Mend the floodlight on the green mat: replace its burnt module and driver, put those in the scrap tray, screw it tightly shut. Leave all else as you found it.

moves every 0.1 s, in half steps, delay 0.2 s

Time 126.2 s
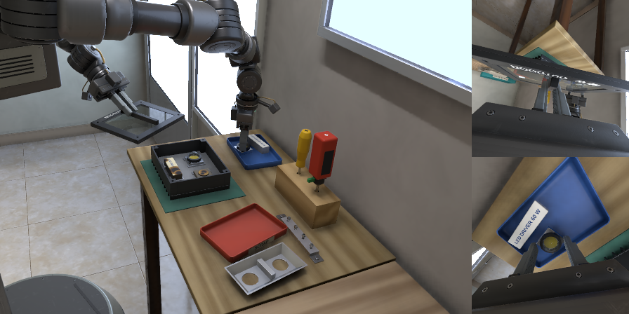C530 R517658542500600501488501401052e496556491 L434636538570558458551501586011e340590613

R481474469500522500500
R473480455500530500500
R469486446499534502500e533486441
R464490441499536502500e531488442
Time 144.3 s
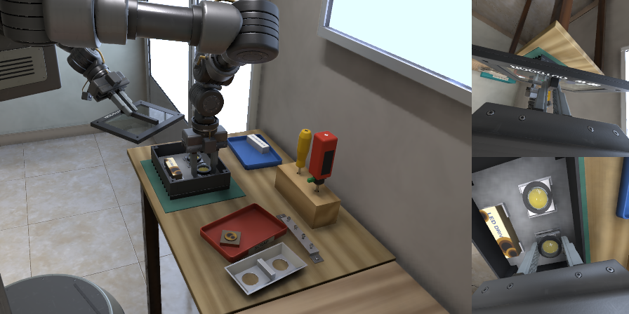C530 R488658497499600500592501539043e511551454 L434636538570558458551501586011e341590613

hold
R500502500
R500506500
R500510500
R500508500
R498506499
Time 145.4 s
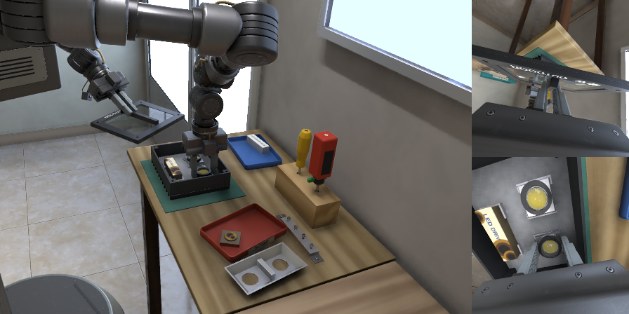C530 R488660497500600500592500539043e511552454 L434636538570558458551500586011e341590613

hold
hold
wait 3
R500486500
R500472500
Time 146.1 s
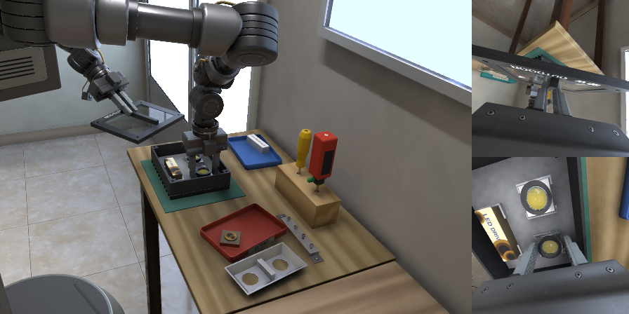C530 R488660497499600500592501539052e511552454 L434636538570558458551500586011e341590613

R500462500
R498460499
R499460497e501466498
R496462500
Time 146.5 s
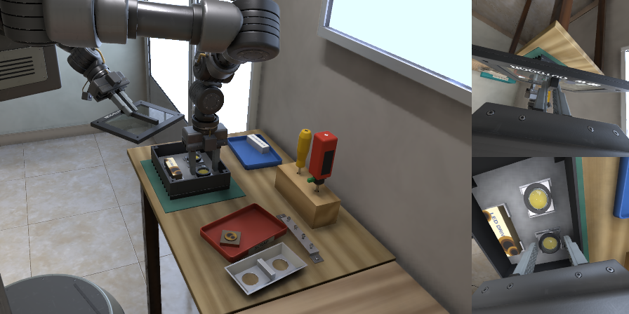C530 R488654497500600500592500539052e512548453 L434636538570558458551500586011e341590613

R470472504
R440482505
R420492508
R415500507500500500484
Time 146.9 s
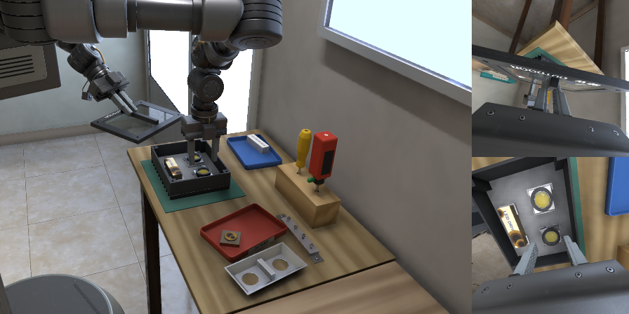C530 R485648497499600500592500539052e511544456 L434636538570558458551500586011e340590613

R430504506
R450502504
R474502501
hold
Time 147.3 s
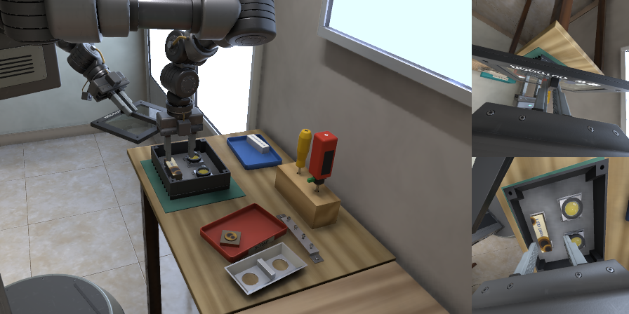C530 R470648498500600500592500539037e509546466 L434636538570558458551501586011e341590613

hold
R500500500
hold
hold
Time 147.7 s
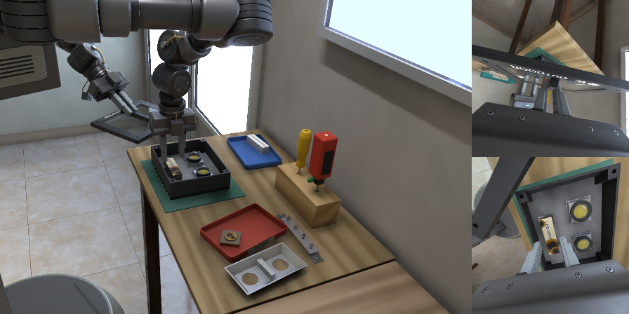C530 R467648499500600500592500539036e509547467 L434636538570558458551500586011e341590613

hold
R498514499
R500528500499498497500
R500536500
R499534502
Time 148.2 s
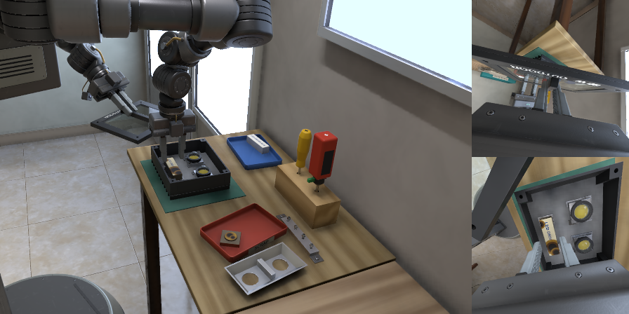C530 R467651498500600500592500539036e508549467 L434636538570558458551500586011e340590613

R498526499
R498520499
hold
hold
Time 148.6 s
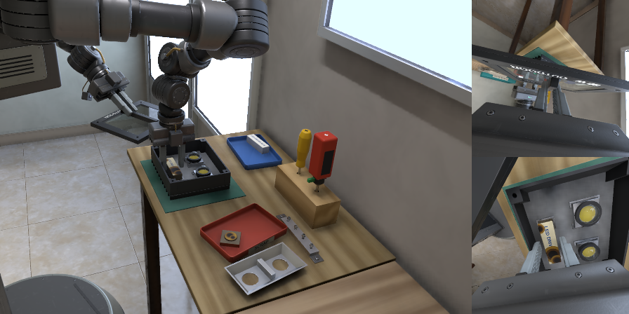C530 R467657499501600500592499540036e508554468 L434636538570558458551500586011e340590613

R500500500
R500500500500500500486
hold
hold
hold
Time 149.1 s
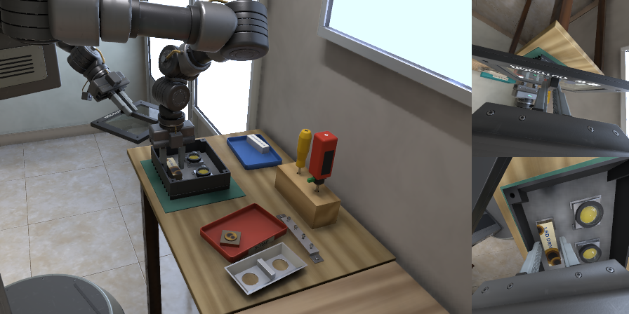C530 R467657499501600500592499540027e508554468 L434636538570558458551500586011e340590613

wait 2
R500484500
R500468500e503468504
R500456500
R498454499
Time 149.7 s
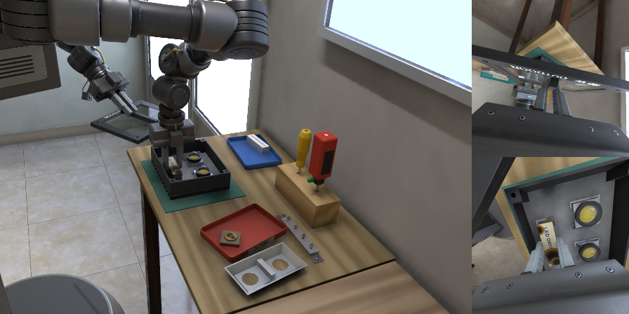C530 R467655499501600500592499540025e508552468 L434636538570558458551501586011e340590613

R498454499
R502458497
R521468480
R542480462
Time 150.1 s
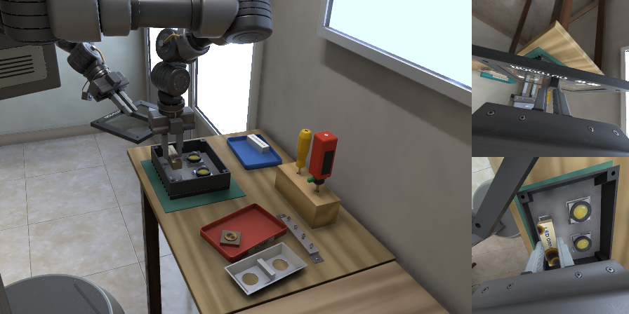C530 R467645498501600500592499540025e508544468 L434636538570558458551501586011e340590613

R562494443
R573504431
R579510425
R579510425e505512372
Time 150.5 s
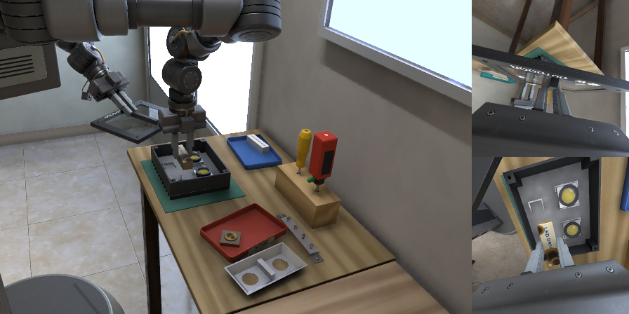C530 R479644488501600500592500540025e512542450 L434636538570558458551501586011e340590613

R578510427
R578508427
R580508428
R580508428
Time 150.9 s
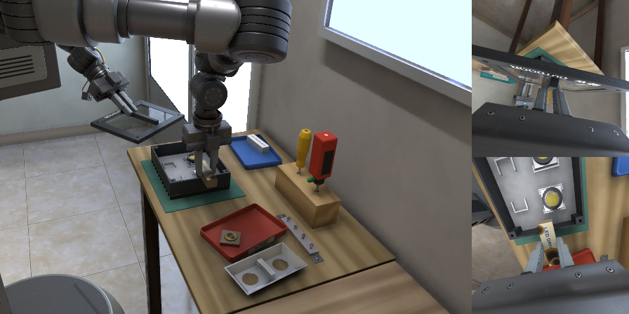C530 R495646473500600500592500540025e512544425 L434636538570558458551501586011e340590613

R580508428e477510414
R577508429
R571508432
R562508443499500497500
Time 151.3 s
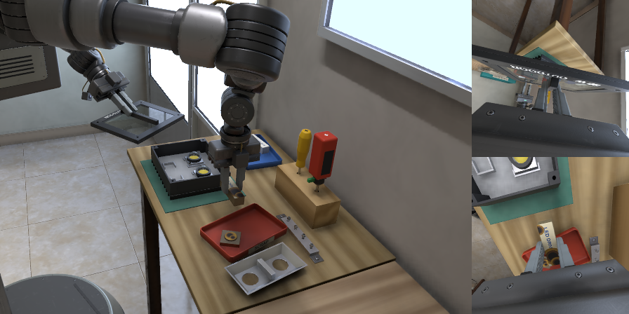C530 R511648458500600500592500540025e508545407 L434636538570558458551501586011e341590613

R544512458
R528516475
R514512487
hold
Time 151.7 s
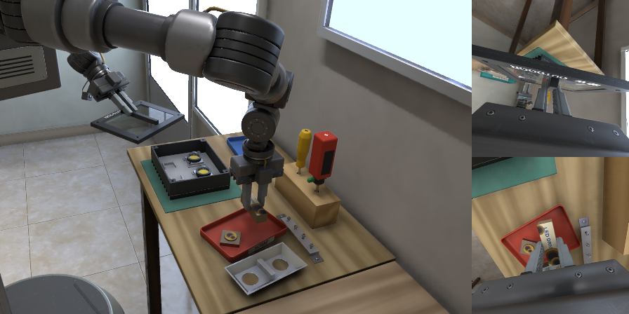C530 R521651449501600500592499540025e506546401 L434636538570558458551500586011e341590613

hold
hold
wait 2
R496514503
R493530505502498501500
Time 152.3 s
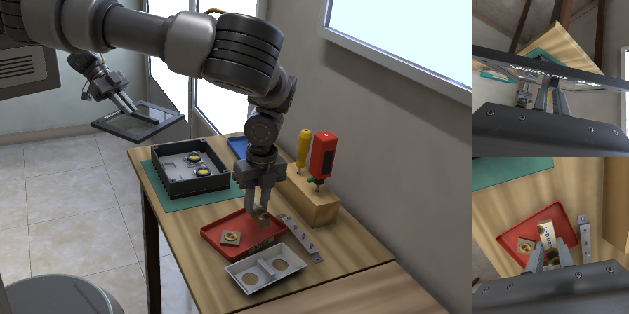C530 R522651449501600500592499540025e505546401 L434636538570558458551500586011e341590613

R494540503
R498538503
R499528502
R498518499
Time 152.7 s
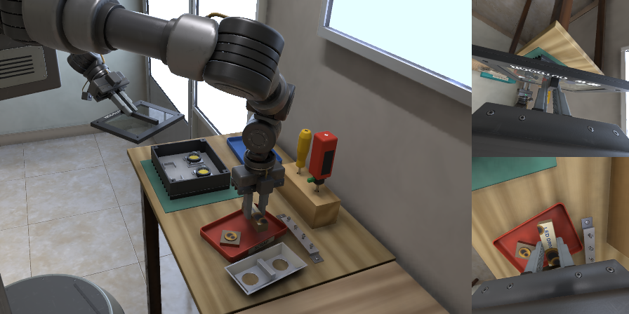C530 R521658449501600500591499541025e506550404 L434636538570558458551501586011e341590613

R500508500
hold
hold
R498500499500500500511
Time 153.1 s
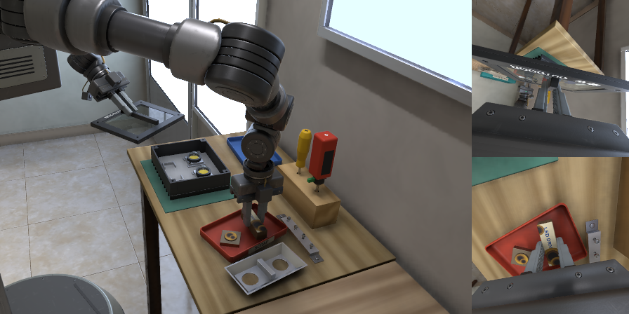C530 R521661449501600500591499541025e507551405 L434636538570558458551500586011e341590613

hold
hold
hold
hold
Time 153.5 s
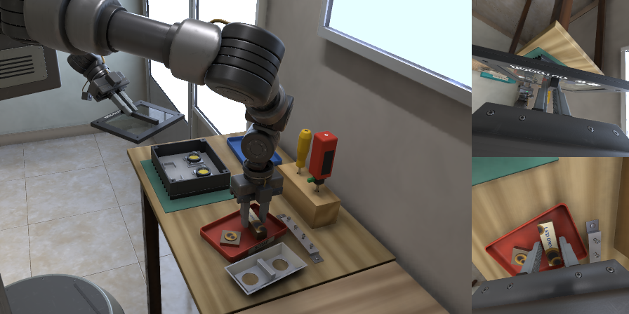C530 R521661449501600500591499541036e507551405 L434636538570558458551500586011e341590613

hold
R499486502
R500472500
R500464500
R500466504
R502470529
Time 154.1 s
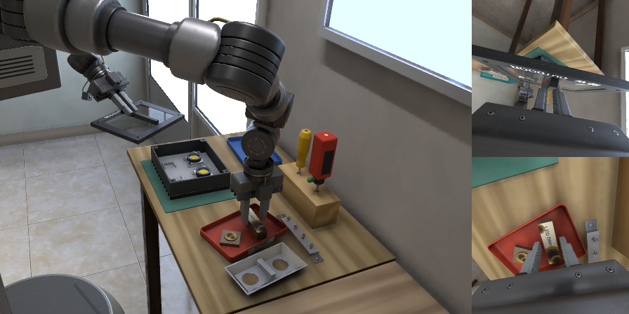C530 R521658449501600500591499541036e506549403 L434636538570558458551501586011e341590613

R504478558499498502500
R505488588499496502500e527492582
R507498602
R509500611500496500500
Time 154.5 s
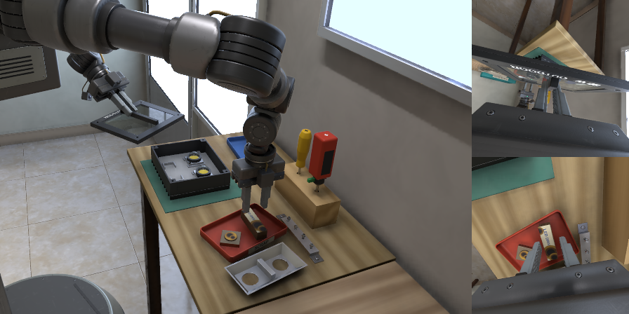C530 R521652457500600500591500541036e509547411 L434636538570558458551500586011e341590613

R507502610500496500500
R507500610501496498500
R506502607500496500500
R507500610500496500500
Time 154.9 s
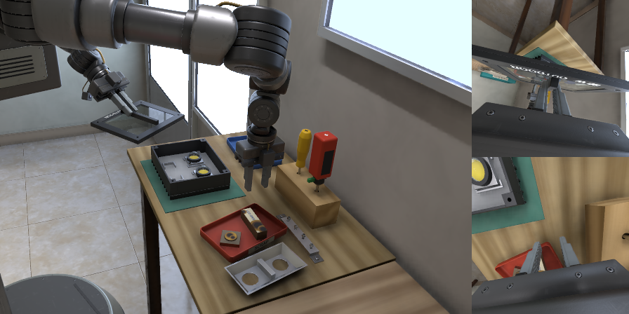C530 R523652479500600500590500544036e513548433 L434636538570558458551500586011e341590613

R507500610500496500500
R507500610501496498500
R506502607501496498500
R506502607500496500500
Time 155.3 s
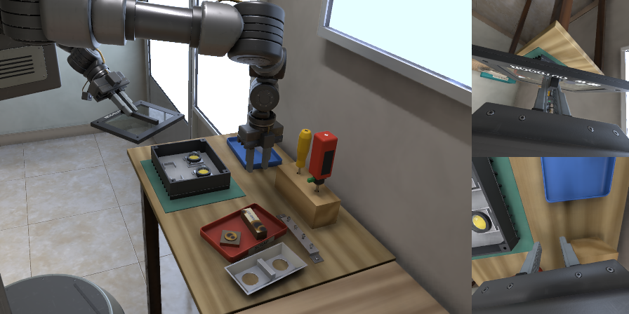C530 R525653502500600500589500546036e511551455 L434636538570558458551500586011e341590613

R507500610500494500500
R510500609
R509502606501496498500
R508502596501496498500
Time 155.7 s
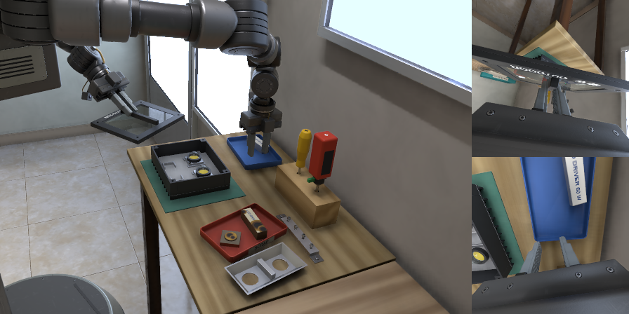C530 R527653527500600499587501549036e503554478 L434636538570558458551500586011e341590613

R506502586e408536618
R506500567501498498500e410542599
R506498551e428540567
R506498526e463524529
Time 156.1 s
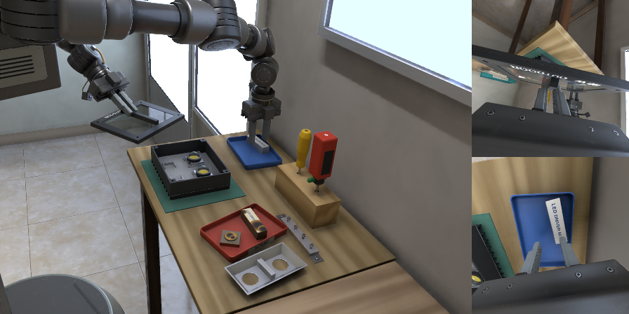C530 R527654544499600500586501551036e486561502 L434636538570558458551501586011e341590613

Re488508509
hold
hold
R500498500
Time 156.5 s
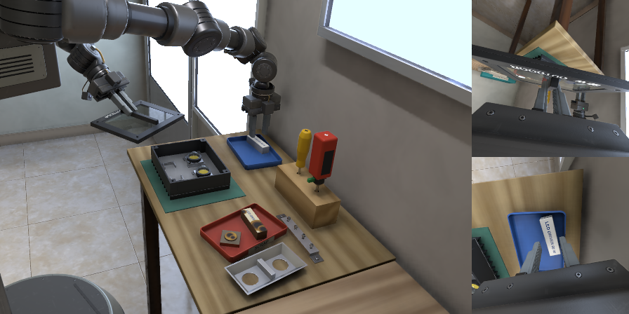C530 R528654548500600500586500551036e481564506 L434636538570558458551500586011e340590613

hold
hold
hold
hold
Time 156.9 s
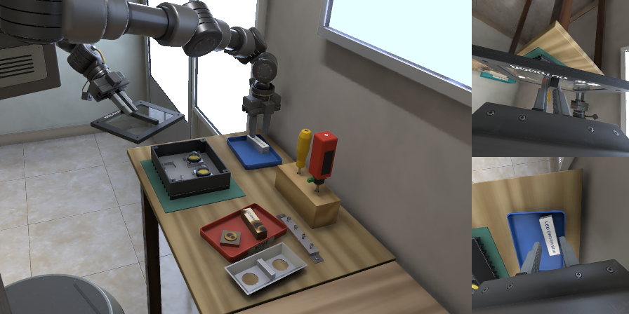C530 R528653548500600500586500551036e481564506 L434636538570558458551501586011e340590613

hold
hold
R500498500e503500499 L500496500e502500505
Re508502498 Le505504507
Re511502497 Le506508510
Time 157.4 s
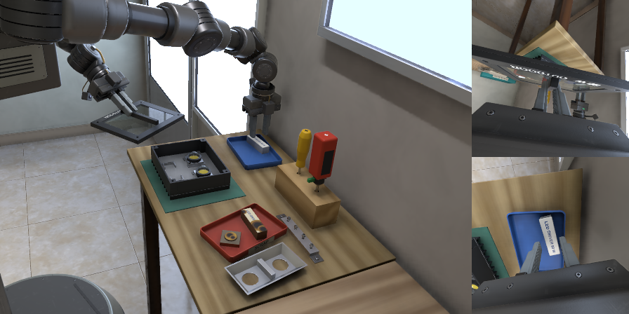C530 R528653548500600500586500551036e482564506 L434636538570558458551500586011e341590613

R498498499e515502494 Le508510511
Re516502493 Le509510512
Re517502491 Le511512513
Re517504491 Le511512513
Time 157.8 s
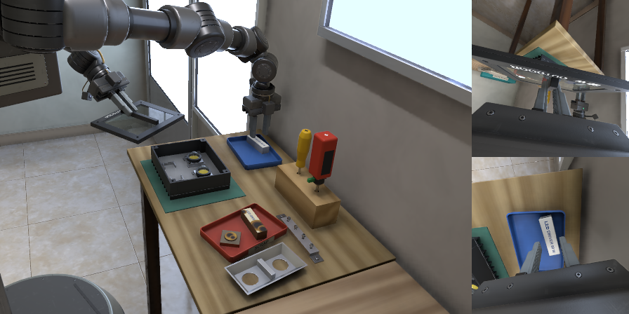C530 R528653548500600500586500551036e484565505 L434636538570558458551501586011e343592615

Re515504490 Le512510511
R500500500e511504492 Le510508510
Re508506493 L498498499e507506508
L498500499e504506505
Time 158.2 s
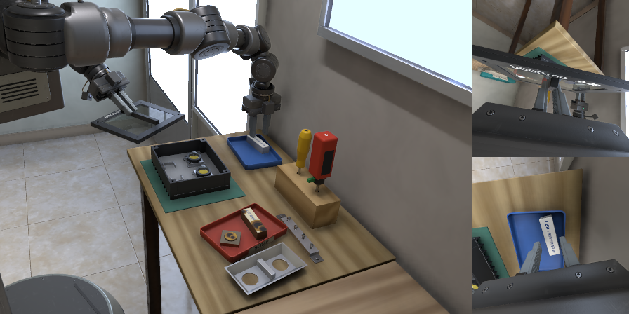C530 R528653548500600500586500551036e487565503 L434636538570558458551501586011e345594618

R498500499
hold
hold
hold
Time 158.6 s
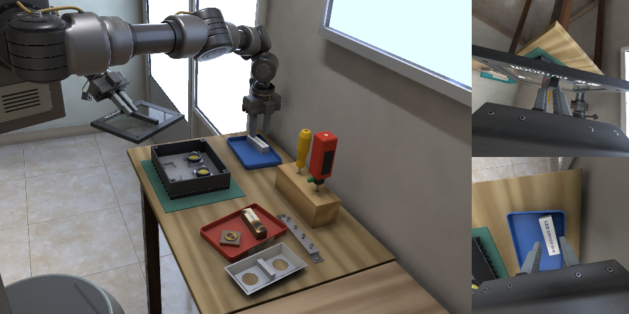C530 R528653548500600500586500551036e488566502 L434636538570558458551500586011e346594618

hold
L500498500
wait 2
R499518502500498500500
R499534502
R497538501
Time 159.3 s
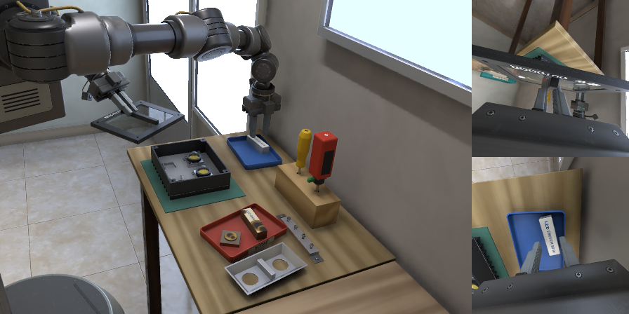C530 R528654548500600500586500552036e487567503 L434636538570558458551500586011e346594618

R499528502
R499516502
R500506500502498501500
hold
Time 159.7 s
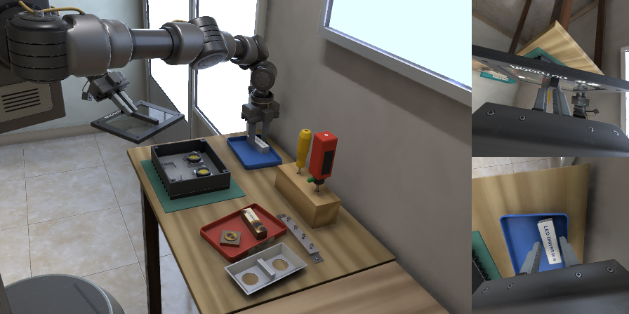C530 R528661549500600500585500552036e485572505 L434636538570558458551500586011e346594618

R501500498500500500486
hold
hold
hold
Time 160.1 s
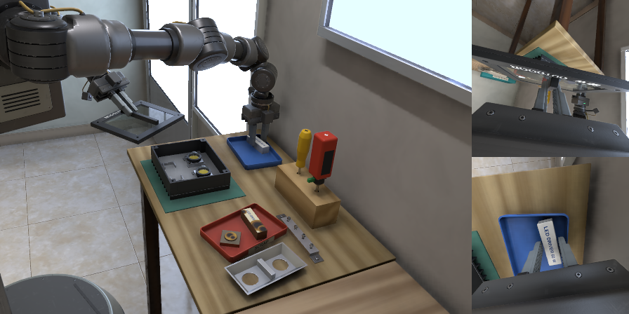C530 R528661548500600500585500553026e485573504 L434636538570558458551500586011e346594618

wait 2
R500488500
R500476500
R500466500
R498464499
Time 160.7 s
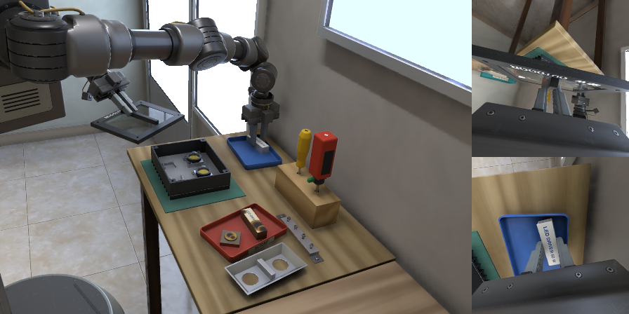C530 R528660548500600500585500553025e486571504 L434636538570558458551501586011e346594618

R498462499
R496464495
R479464481499502502500
R458462465499504502500e564456423
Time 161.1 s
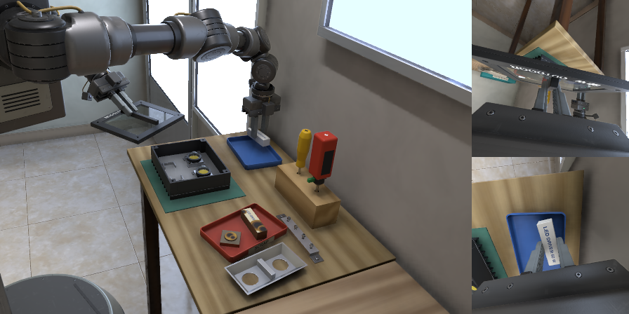C530 R528652548500600500585500553025e489564502 L434636538570558458551501586011e346594618

R436468446
R423480433502504501500e566470390
R414490429502506501500e549470406
R409496426499506502500e534470423
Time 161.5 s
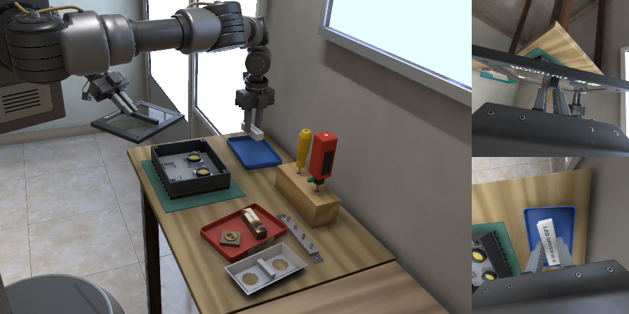C530 R517646539500600500586500551025e502556483 L434636538570558458551501586011e346594618

R407498425499506502500e524474438
R407500425499506502500e520486445
R408500423499506502500e516494452
R410502424499506502500e515500458
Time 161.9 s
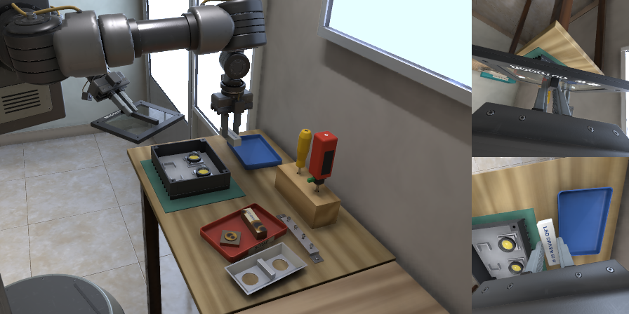C530 R501645526501600501588499547025e508551469 L434636538570558458551501586011e346594618

R411500427498506503500e508502470
R409500426498506503500e506504478
R416502430499506502500e502506488
R424498439499506502500
